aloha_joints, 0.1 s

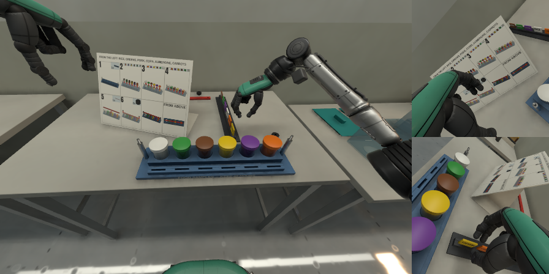R joints 77 40 -47 80 95 -88 -45, 571 -161 127, 0 1 -100, 19 98 1, 17, tips 15 30 123, 23 62 124, 6 63 124, -10 40 65, -21 39 59. L joints 91 63 -38 110 83 -101 25, 479 270 309, 0 1 -100, -96 27 0, 70, tips 14 -4 124, 23 -89 125, 6 -89 125, -10 -40 66, -21 -39 60. Torso joints 210. Base. Head -2 34. Camera 161 -4 412, 72 -3 -70, -4 -100 1
[1.585, 1.098, -0.657, 1.912, 1.444, -1.759, 0.431, 0.73, 0.014, -0.004, 0.124, 0.023, -0.089, 0.125, 0.006, -0.089, 0.125, -0.010, -0.040, 0.066, -0.021, -0.039, 0.060, 1.349, 0.696, -0.825, 1.397, 1.655, -1.529, -0.785, 0.18, 0.015, 0.030, 0.123, 0.023, 0.062, 0.124, 0.006, 0.063, 0.124, -0.010, 0.040, 0.065, -0.021, 0.039, 0.059, 0.210, 0.000, 0.000, 0.000, -0.040, 0.602]

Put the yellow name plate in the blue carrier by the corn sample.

[1.585, 1.098, -0.657, 1.913, 1.445, -1.759, 0.433, 0.73, 0.015, -0.003, 0.124, 0.023, -0.089, 0.125, 0.006, -0.089, 0.125, -0.010, -0.040, 0.065, -0.021, -0.039, 0.060, 1.403, 0.574, -0.856, 1.199, 1.668, -1.614, -1.023, 0.01, 0.016, 0.045, 0.119, 0.022, 0.057, 0.122, 0.005, 0.057, 0.122, -0.010, 0.040, 0.062, -0.021, 0.039, 0.057, 0.210, 0.000, 0.000, 0.000, -0.038, 0.600]
